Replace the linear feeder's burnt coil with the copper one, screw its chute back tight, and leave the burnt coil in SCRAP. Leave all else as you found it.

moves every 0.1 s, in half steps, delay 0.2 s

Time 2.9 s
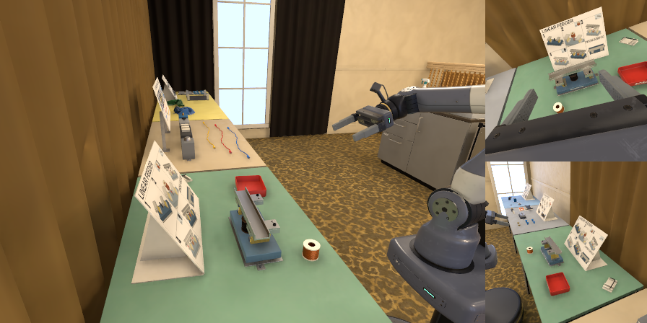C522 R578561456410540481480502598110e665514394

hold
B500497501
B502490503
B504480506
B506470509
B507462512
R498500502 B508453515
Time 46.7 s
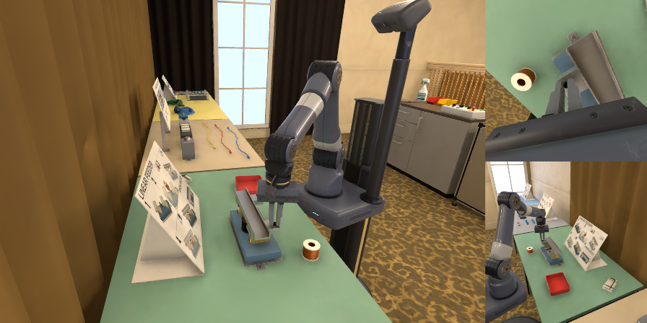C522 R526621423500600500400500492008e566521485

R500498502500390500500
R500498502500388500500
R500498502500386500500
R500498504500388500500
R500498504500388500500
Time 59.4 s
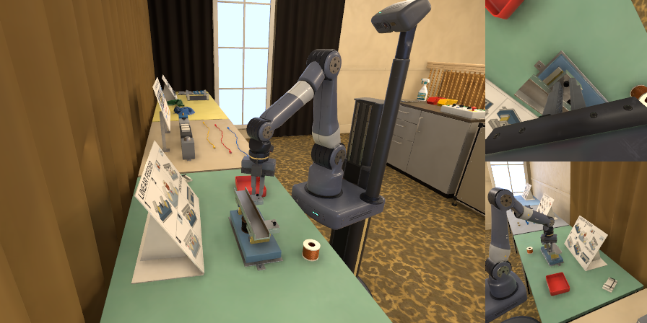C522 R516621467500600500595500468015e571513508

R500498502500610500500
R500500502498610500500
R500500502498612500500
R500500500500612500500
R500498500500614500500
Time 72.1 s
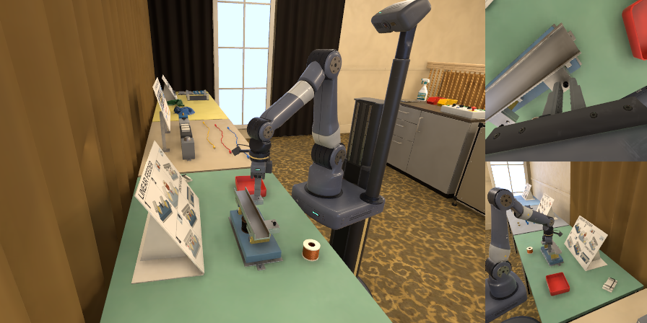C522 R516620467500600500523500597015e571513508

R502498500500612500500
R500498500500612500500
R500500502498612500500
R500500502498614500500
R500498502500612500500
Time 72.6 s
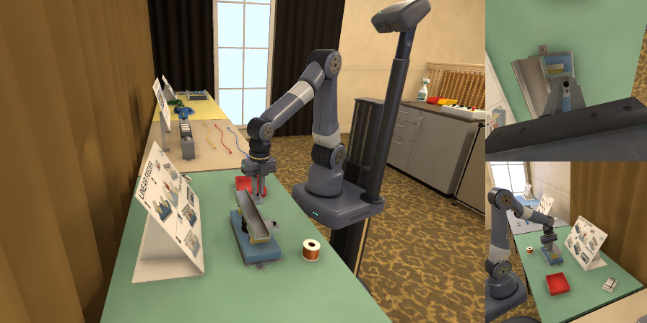C522 R516620467500600501595500530015e571513508

R500498500500614500500
R502500500500610500500
R502500502500610500500
R500500502498612500500
R500500502498614500500
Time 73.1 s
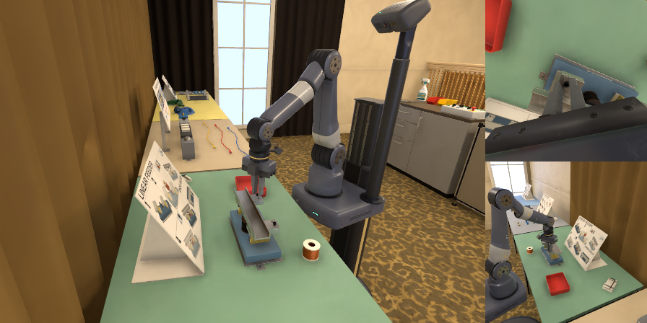C522 R516620467500600500573500432015e571513508

R500500502500610500500
R500498500500612500500
R500498500500612500500
R502498502498614500500
R502500502498612500500
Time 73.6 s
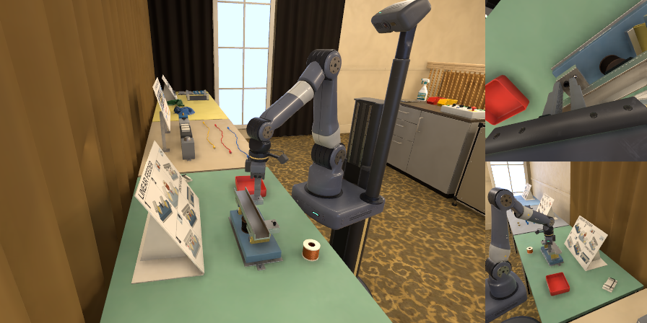C522 R516620467500600500478500402015e571513508

R500500502500612500500
R500500500500612500500
R500498500500614502500
R500498502500610502500
R500500502500610500500
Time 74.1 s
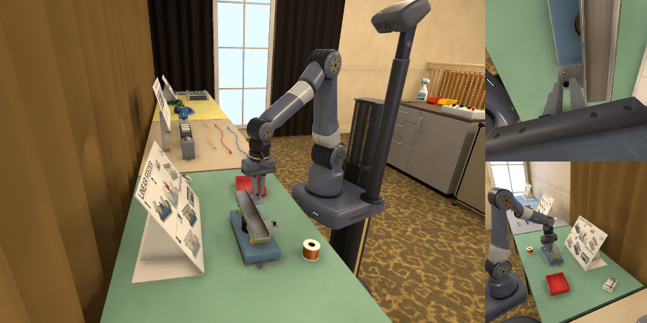C522 R516620467500600500404500471015e571513508

R500500502498612500500
R500502502498604500500
R500500502500564500500
R500500500500526500500
hold
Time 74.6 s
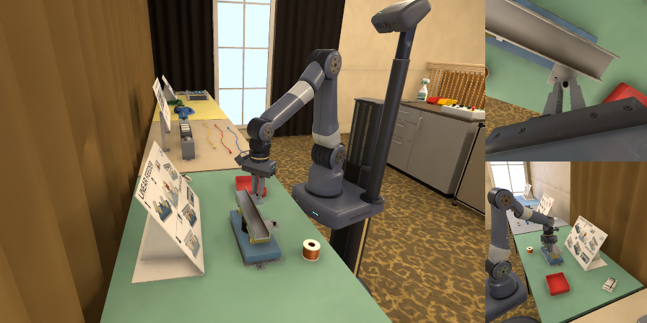C522 R516621467500600500422500563015e571513508

hold
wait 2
R502500502500452500485
R502500502500406500500
R500498502502390500500
R500498500502388500500
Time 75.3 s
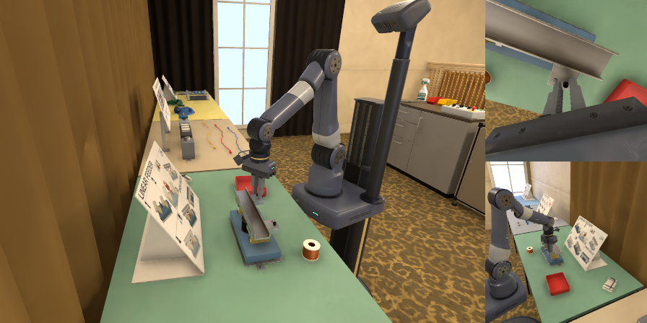C522 R516621467500600500417500555015e571513508

R500498500500388500500
R500498500500388500500
R502498502500388500500
R502498502500388500500
R502498502500390500500
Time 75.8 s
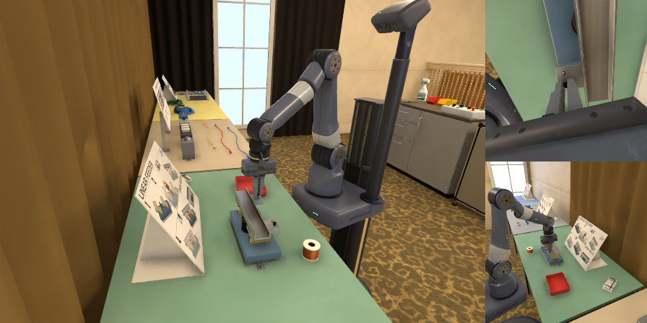C522 R516621467500600500410500457008e571513508

R502498502500390500500
R502498502502388498500
R502498502502388498500
R502498502500388500500
R502498502500388500500
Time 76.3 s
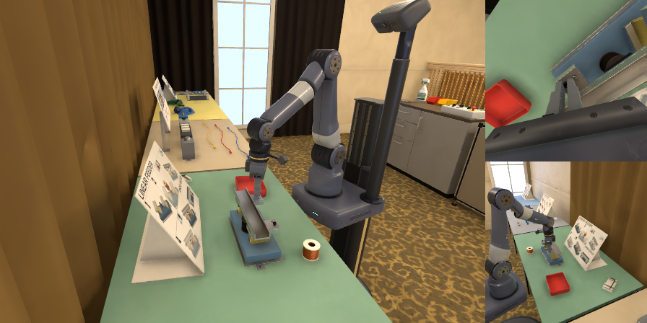C522 R516621467500600500493500400008e571513508

R502498502502390500500
R502498502502388500500
R502498502500390500500
R502498502500390500500
R502498502502388500500
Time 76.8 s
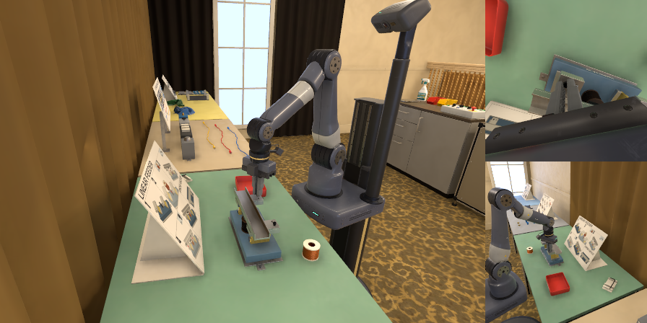C522 R516621467500600500583500444008e571513508

R502498502502386500500
R500498502502388500500
R500498504500388500500
R500498502500390500500
R500498502502388500500
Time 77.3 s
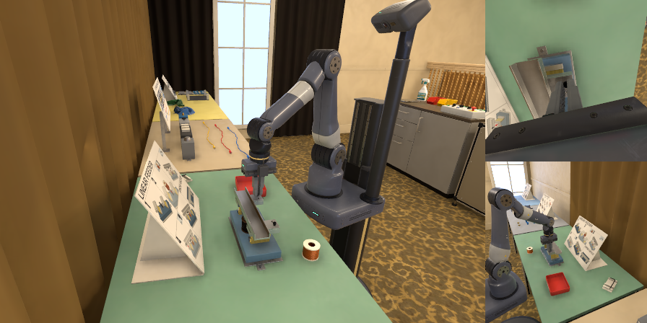C522 R516621467500600500590500544008e571513508

R500498502502388500500
R500498502500388500500
R500498502500386500500
R500498502500394500500
R500498502500434500500
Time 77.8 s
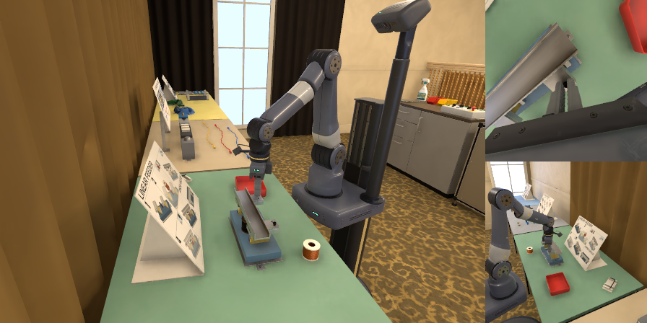C522 R516621467500600500508500600008e571513507

R500498502500478500500
hold
hold
R500498502500546500510
R500498502500594500507
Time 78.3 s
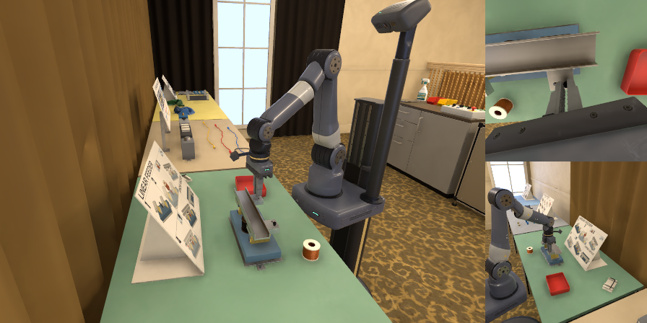C522 R516621467500600500459500591008e571513508

R500498502500612500500
R502500502500610500500
R502500502500612500500
R500498500500610500500
R500498500500612500500
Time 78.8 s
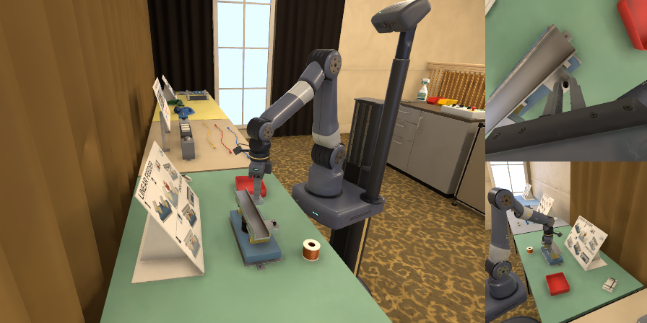C522 R516620467500600500533500594015e571513508

R500500502500612500500
R502500502500614500500
R500500502500612500500
R500500502500610500500
R500500502498610500500
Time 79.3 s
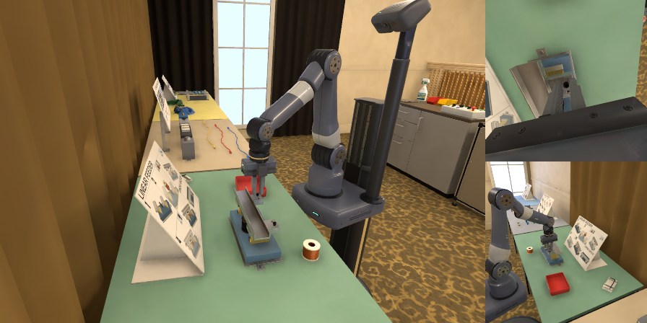C522 R516620467500600500598499519015e571513508

R502498500498612502500
R502498500500614500500
R500500500500610500500
R498500502500612500500
R500498502500610500500
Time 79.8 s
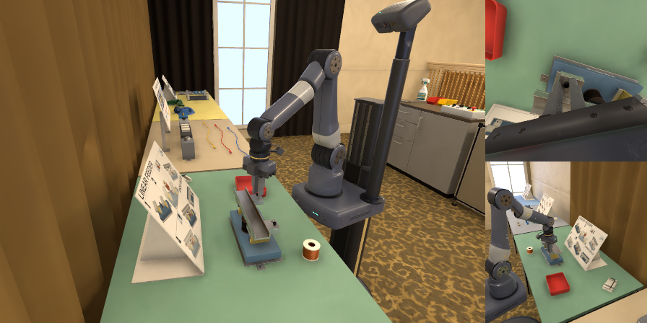C522 R516620467500600500566500425015e571513508

R500498502498612500500
R502500502498612500500
R502500502500610500500
R500498500500612500500
R500498500500612500500
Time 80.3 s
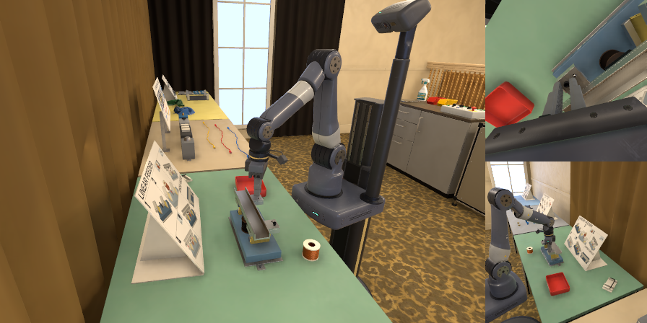C522 R516620467500600500468500405015e571513508

R500500502500610500500
R500500502500614502500
R500500502500614502500
R500498500498612500500
R500500500498610500500
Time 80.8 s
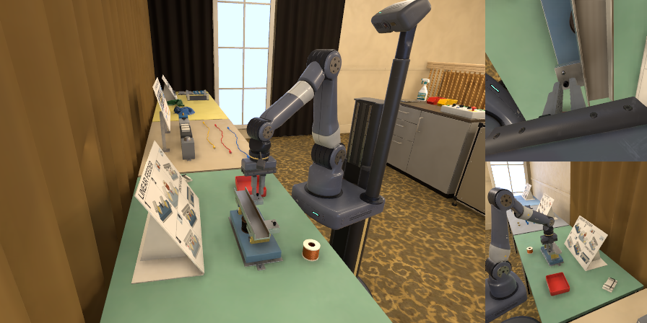C522 R516620467500600500402500481015e571513508

R500500502500604500500
R502500502500564500500
hold
hold
R500500500500500500500
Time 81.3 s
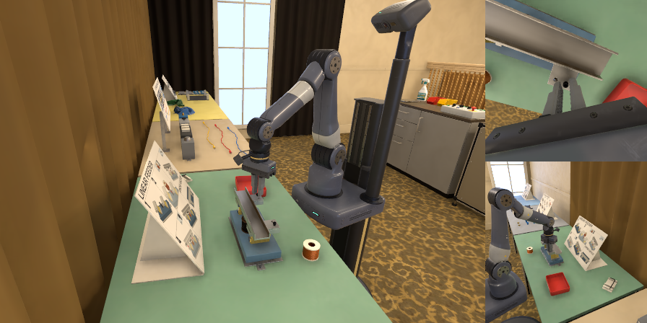C522 R516621467500600500424500565015e571513508

hold
hold
R500498502500454500485
R500498502500408500500
R500500502500390500500
R500500502500392500500
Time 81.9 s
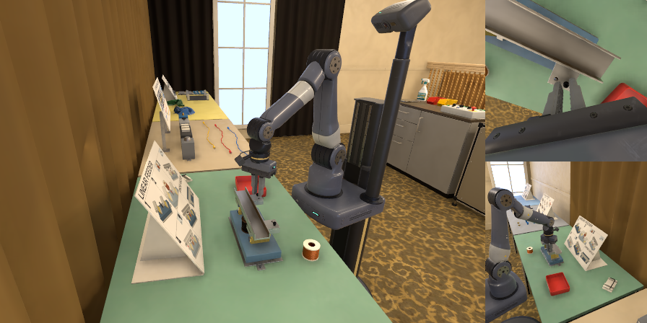C522 R516621467500600500412500547010e571513508

R500500502500390500500
R500500502500388500500
R500500502500390500500
R502498502500390500500
R502498502500392500500
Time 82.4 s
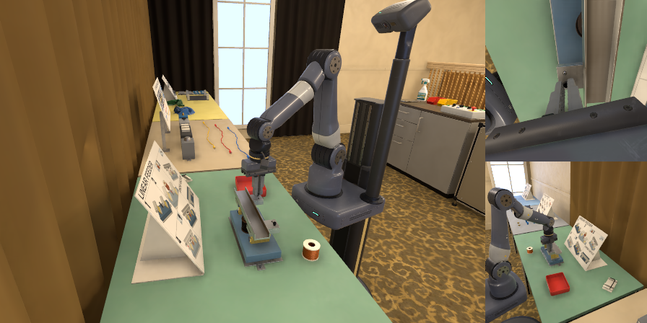C522 R516620467500600500414500449009e571513508

R502498502502390500500
R502498502502388500500
R502498502500388500500
R500498502500388500500
R500498502500392500500
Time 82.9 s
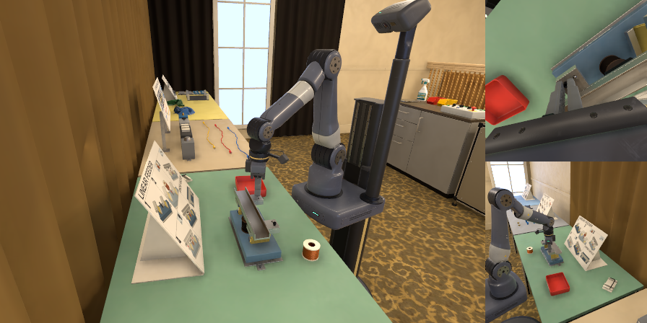C522 R516620467500600500500500400008e571513508

R500498502500390500500
R500498502500390500500
R500498502502392500500
R500498502502388500500
R500498502500390500500
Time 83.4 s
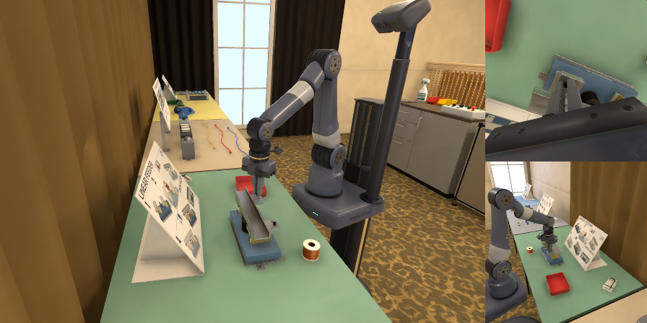C522 R516620467500600500586499449008e571513508

R500498502500388500500
R500498502500390500500
R500498502500390500500
R500496502500390500500
R502496502500390500500
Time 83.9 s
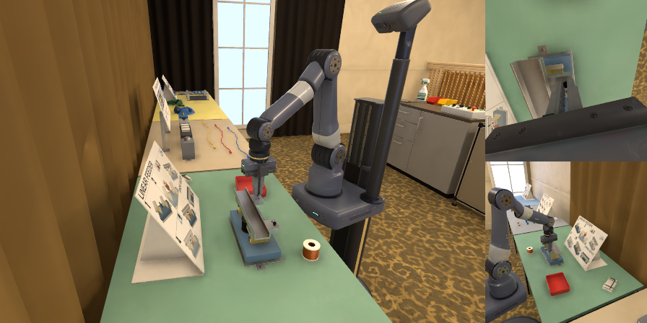C522 R516620467501600500588499548008e571513508

R502496502500388500500
R502496502500392500500
R500496502500390500500
R500496502500398500500
R500496502500436502500
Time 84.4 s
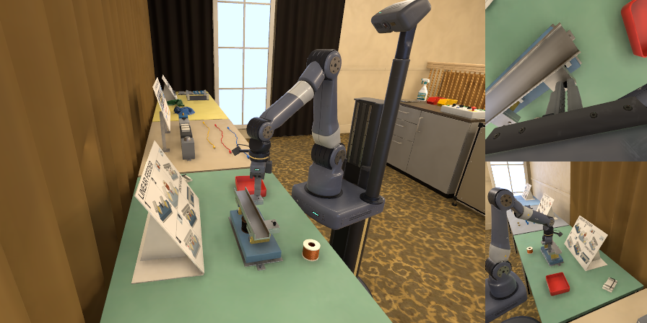C522 R516620467500600500504500600008e571513508

R502496502500478502500
hold
R500500502
hold
hold
R500500502500500500525
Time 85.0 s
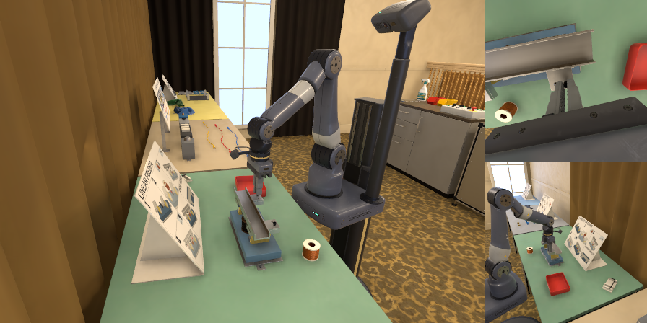C522 R516620467499600500466500594008e572513508

hold
hold
hold
hold
hold
R500486500
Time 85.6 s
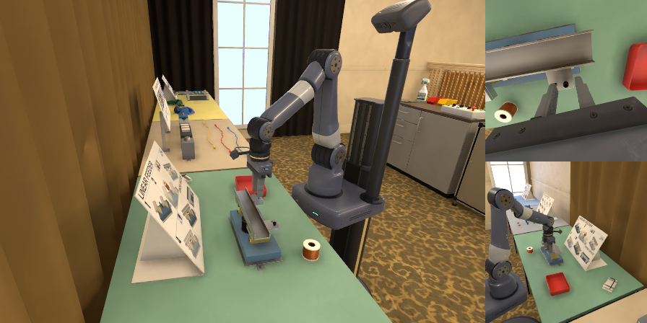C522 R516620467499600500466500594033e572513508

R500464496
R499458492498512498500
R497470490496532496500
R497484490494550494500
R499492490492558493500
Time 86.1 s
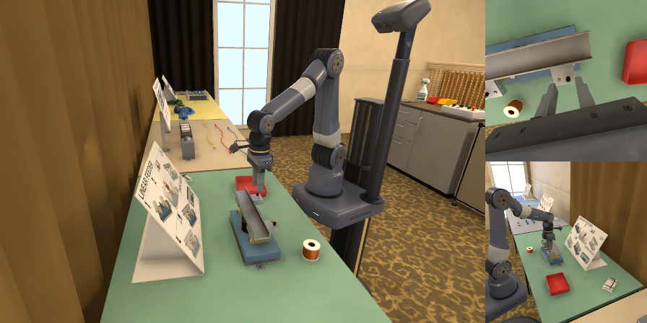C522 R516614466500600499472501596033e574512509

R499496492493562491500
R498496494495562490500
R498496494495562490500
R500498494495562490500
R501498492495562490500
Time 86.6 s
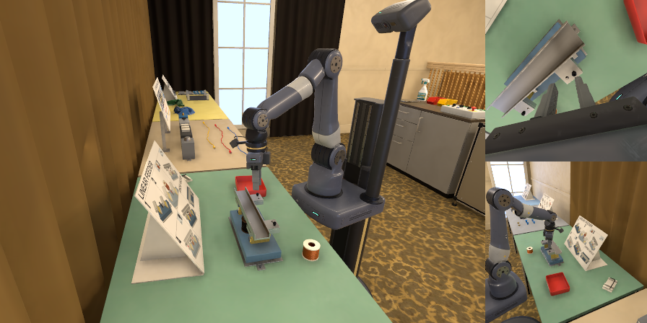C522 R515612463506600492527506596033e572513509

R499496490495562488500
R497496490497562486500
R497498490497560486500
R497496488497560486500
R497496488497562484500
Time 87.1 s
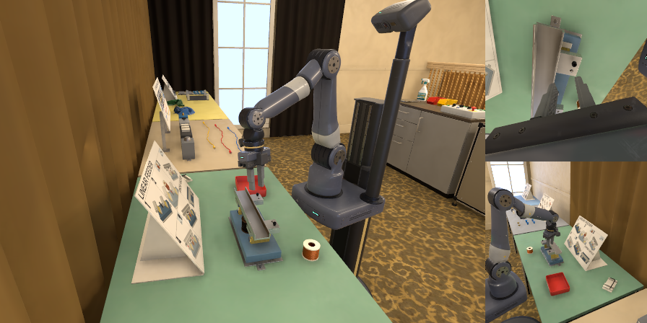C522 R515611460510598484576502565033e571513509

R499496490497562484500
R499496490497562482500
R497496490499560482500
R497498488499560480500
R499496488499558480500
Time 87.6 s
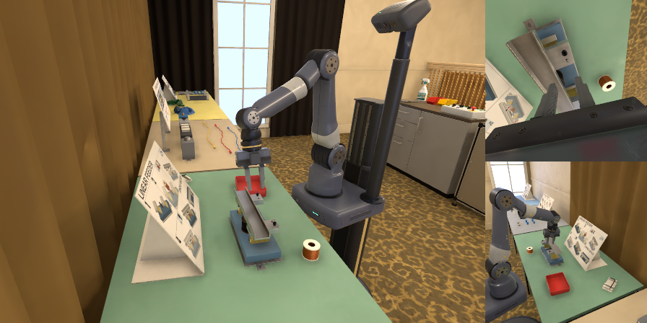C522 R514610457514596475599489512033e569513509

R497496490499558480500
R497496490499558478500
R497496490499560478500
R497496490500558476500
R499496490500556476500
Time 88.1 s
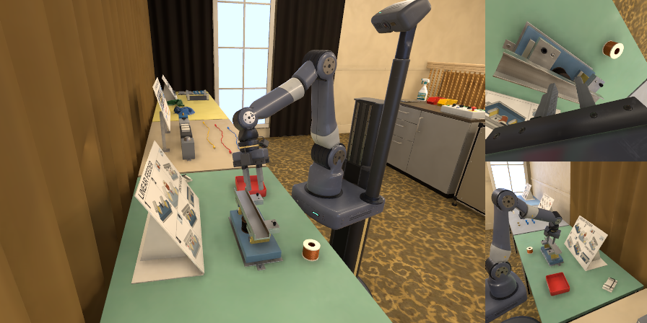C522 R513610453516593467586470459033e567514509

R497496488500558474500
R497496490500556474500
R497496490500556474500
R499496490502556472500
R497496488502556470500
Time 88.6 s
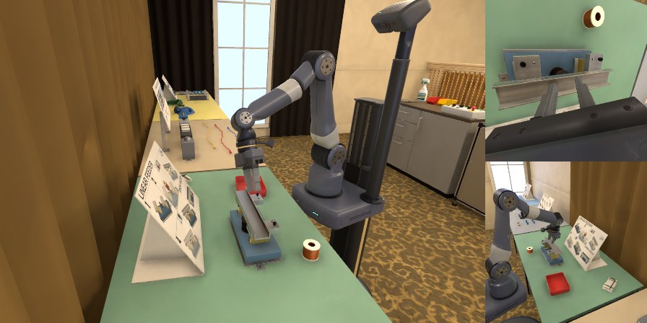C522 R512609450518589458544455423033e566514509

R497496488500556470500
R497496490500556470500
R497496490500556470500
R497496490500556468500
R497494490500552468500
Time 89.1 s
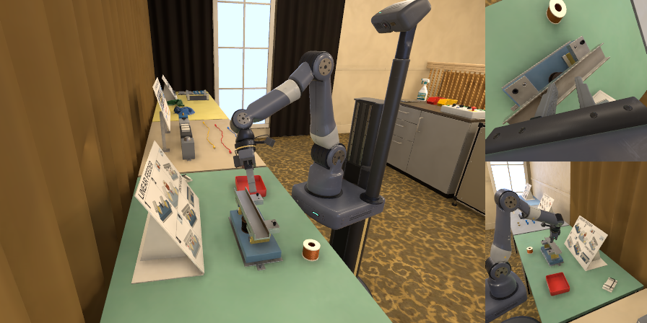C522 R511608447518585450486452413033e565515509

R497494490502552466500
R497496488500552464500
R497496488500552464500
R497496490500552464500
R497496490500550464500
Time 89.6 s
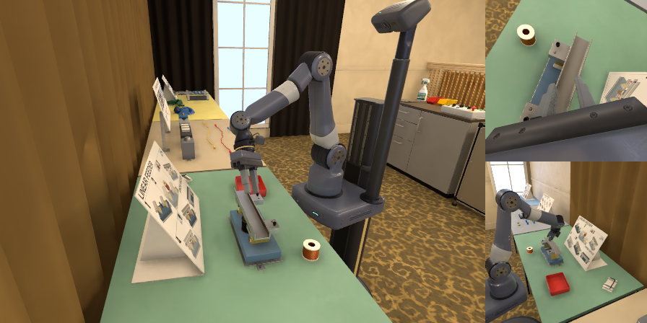C522 R510607443518580442433467434033e564515509

R497496490500550464500
R497496492500544466500
R496496494500534474500
R498496496499522484500
R500498500
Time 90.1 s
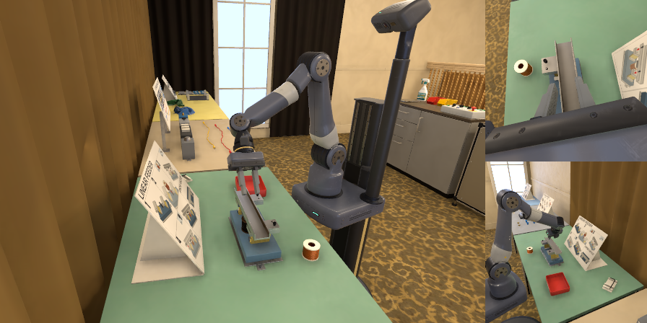C522 R509606440516575436405495470033e563515509

hold
R500500502500500500500
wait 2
R502506500500500500529
R502514500
R502526500
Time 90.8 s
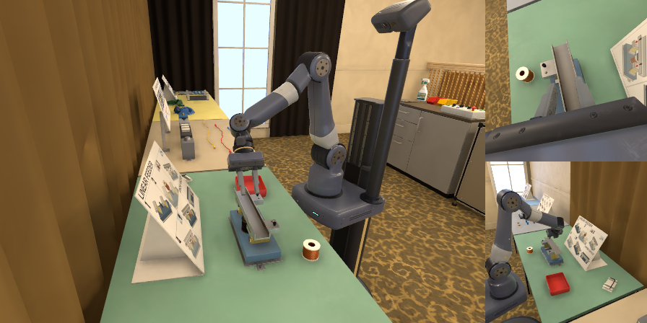C522 R509606440515574435403500477033e563515509

R500534500
R500536500
R502536500
R502536500
R502536500
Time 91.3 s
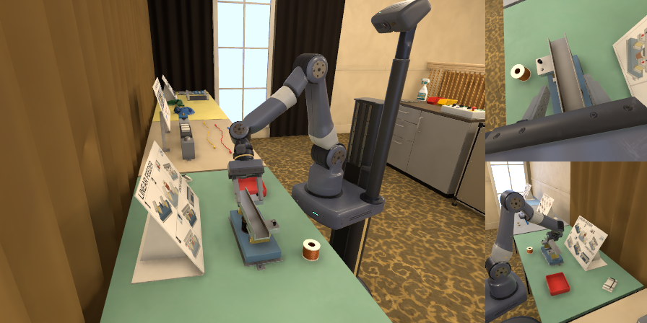C522 R509613439515574435403500477062e559517507

R500530502
R500524502500498500500
R500516502
R500512500
hold
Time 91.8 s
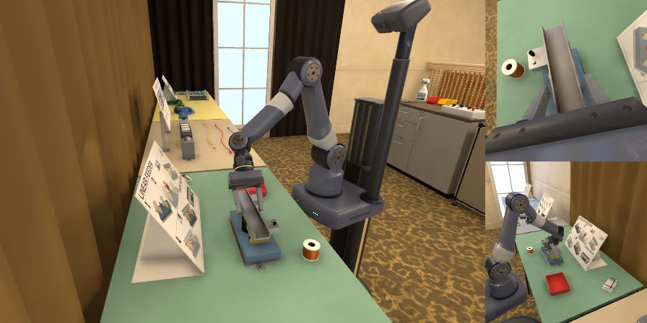C522 R509622439516574435403500477062e554520504

R502500502
hold
hold
R500498500500500500460
R500500500500500500460
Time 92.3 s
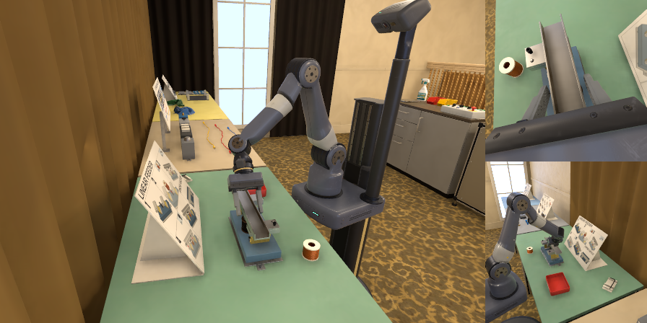C522 R509624439516574435403500476062e553520504

R502500502500500500460
R502498502500500500460
R500498502500500500460
R500498502500500500490
R500498502500500500490
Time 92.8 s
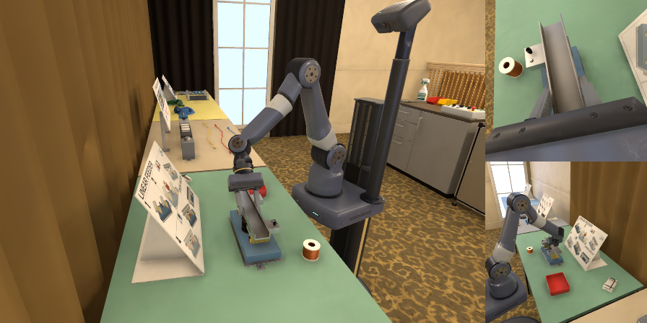C522 R509624439516574435403500477045e553520504

R500494502500500500490
R500488502
R502476502
R504464498
R511456481
R521460459498500500500
R532474438
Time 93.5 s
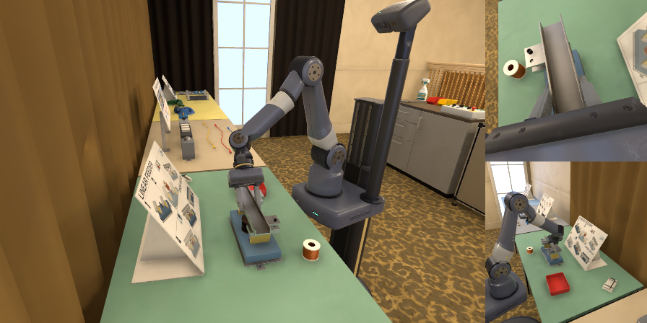C522 R509619439516575435403500477045e555519505

R539490424
R544496417
R544496417
R544494415
R544496417
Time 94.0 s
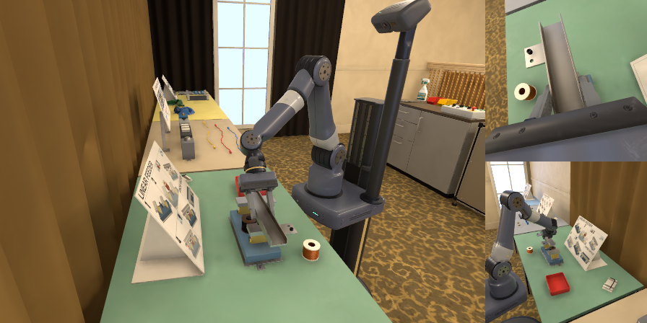C522 R519615419516575435403500477045e561518499

R544496417
R544496415
R543494419
R544494417
R544496417
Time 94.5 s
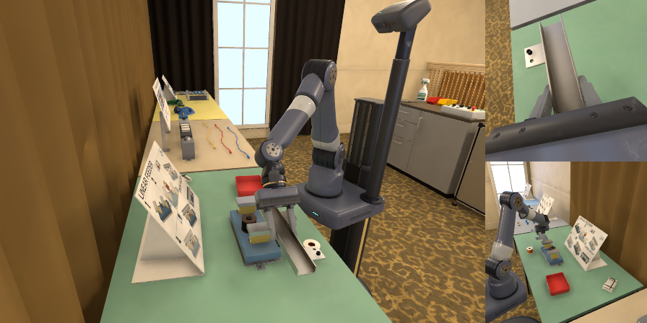C522 R531615396516575435403500477045e563521489

R544496417
R544496417
R539500420
R535518432
R525540452
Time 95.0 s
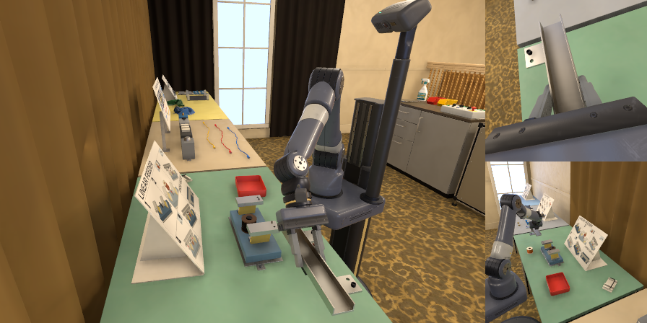C522 R543615373516575435403500476045e566526476

R514554477
R502562494
R500564502
R500564504
R500562504
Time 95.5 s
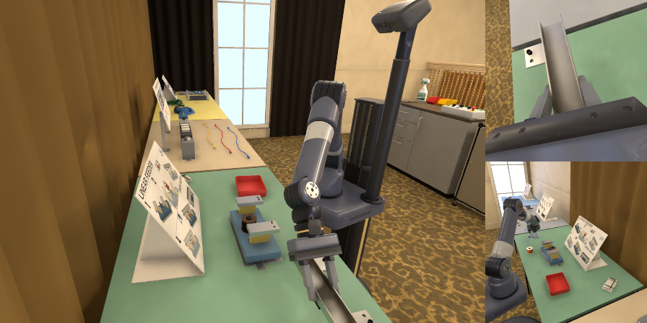C522 R547629363516574435403500477045e566535465

R500552504
R500536506
R500518504
R500508504
R502504502
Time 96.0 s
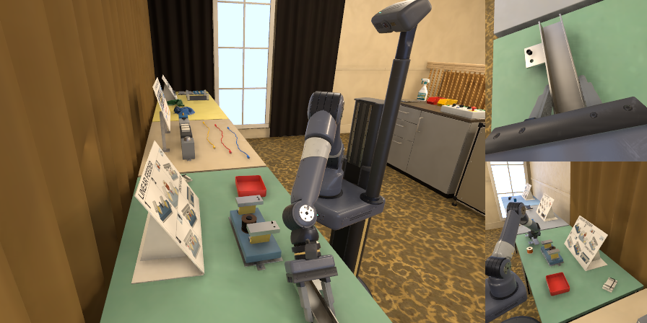C522 R547644363516574435403500477045e563542458

hold
hold
R502500502498500500520
hold
R500500504500500500500
hold
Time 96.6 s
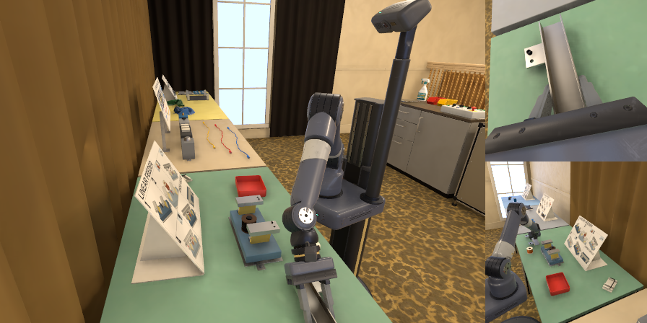C522 R547645363516574435403500477050e562543458

R500498502
hold
R502490502
R502476502
R500456506
R495438514
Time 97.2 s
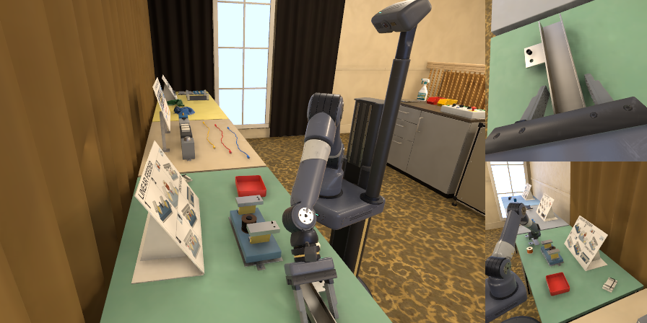C522 R547645363516574435403500477065e563543458

R490432525503494508500
R488444537511482523500
R480450553516472535500
R473452570519466541500
R469448582521462545500
